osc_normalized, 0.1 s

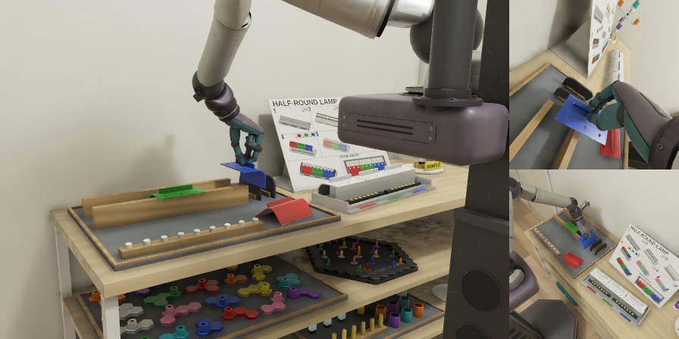R 576 81 122, 0 -1 -100, 1 -100 1, 0, tips 15 39 124, 24 53 126, 6 53 125, -10 42 56, -22 42 51. Base. Camera -451 721 369, 82 -53 -22, -55 -84 1

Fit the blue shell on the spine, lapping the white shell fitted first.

[-0.033, -0.118, 0.045, 0.000, -0.002, -0.094, 1.00, 0.000, 0.000, 0.000, 0.000, 0.000, 0.000, 0.000, 0.000, 0.000, 0.000, 0.000, 0.000, 0.000, 0.000, 0.000, 0.000, 0.000, 0.000]
